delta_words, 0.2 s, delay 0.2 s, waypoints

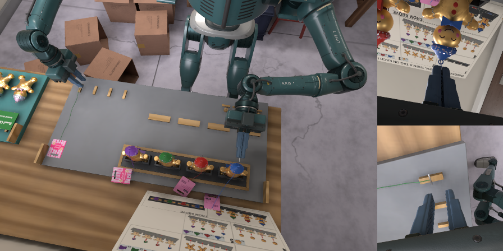R -419 685 442, 20 98 -4, 17 0 99, 18. L 153 577 130, -17 18 -97, 99 0 -17, 1. Base. Camera 746, 0 94 35, 100 -1 0

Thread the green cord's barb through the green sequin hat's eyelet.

R left 3 down 19 near 10 ccw 1 close 6 L near 1 close 1 B500501500
